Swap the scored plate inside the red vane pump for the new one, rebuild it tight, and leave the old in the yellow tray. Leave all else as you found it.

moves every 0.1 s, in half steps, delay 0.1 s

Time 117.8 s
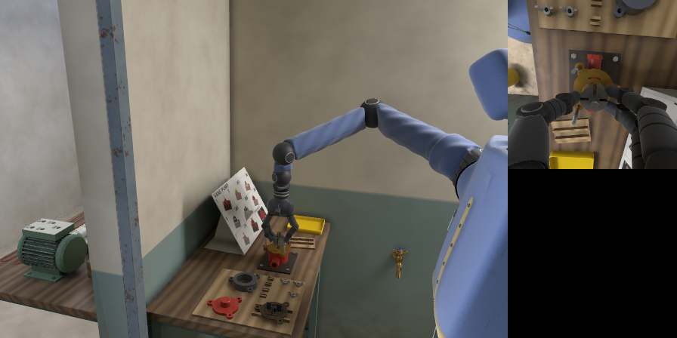C517 R533690624500600501404500527040t500469676i515531678m485531678e627565658

R504510499
R504512499
R502508498
hold
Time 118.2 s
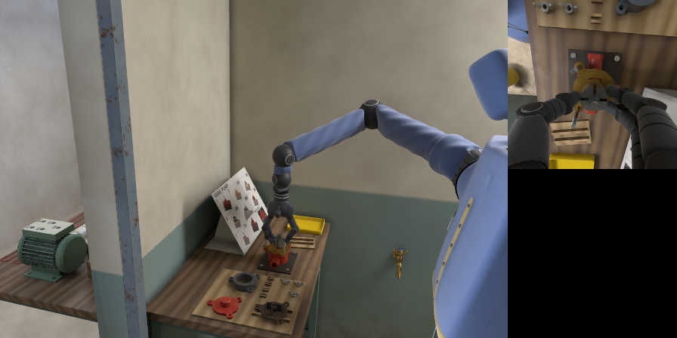C517 R533693624500600501404500527040t500469676i515531678m485531678e626567658

hold
R502496498
R502496498
hold
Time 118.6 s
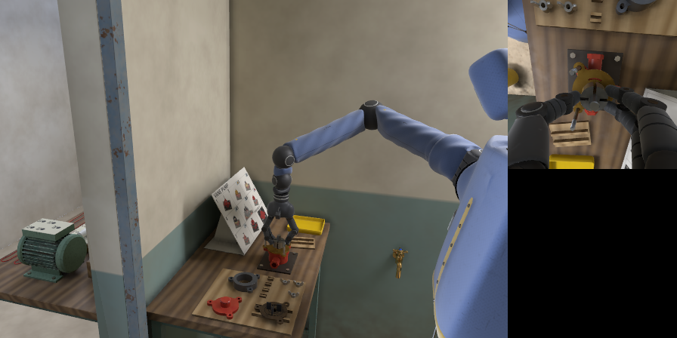C517 R533694624500600501404500527040t500469676i515531678m485531678e626567659

hold
R502500498
R502506498
R502506498
R499504496
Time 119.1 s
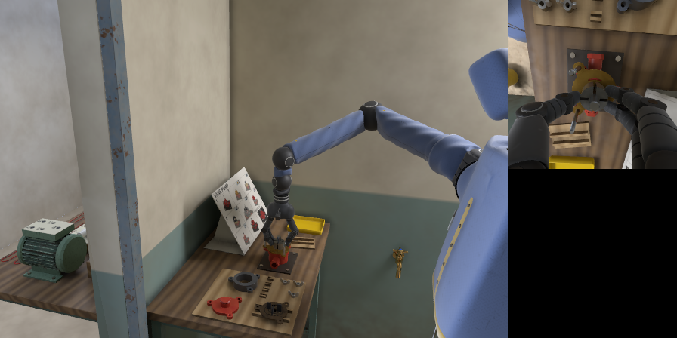C517 R533696624500600501404500527040t500469676i515531678m485531678e626568659

R501500496
R502496498
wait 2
R502498498t500511497i500491498m500491498
Rt500501500i500499500m500499500
Rt500499500i500501500m500501500
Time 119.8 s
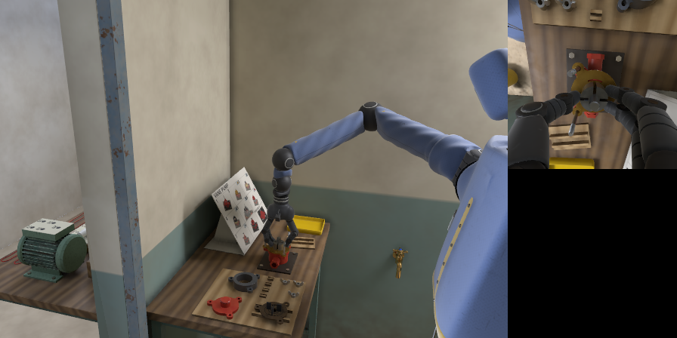C517 R533696624500600501404500527042t500467677i515532678m485532678e626569659

Rt500498500i500503500m500503500
Rt500497500i500504500m500504500
Rt500493500i500507500m500507500
Rt500485500i500514500m500517500
Rt500479500i500521500m500527499
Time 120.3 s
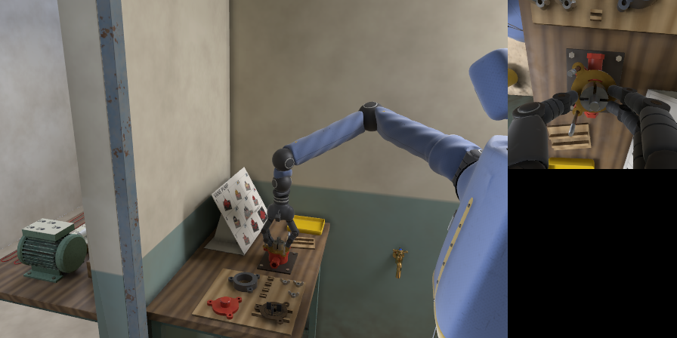C517 R533696624500600501404500527058t500459677i515540678m485540678e626569659

Rt500476500i500524500m500534497
hold
Rm500506500
Rm500495502
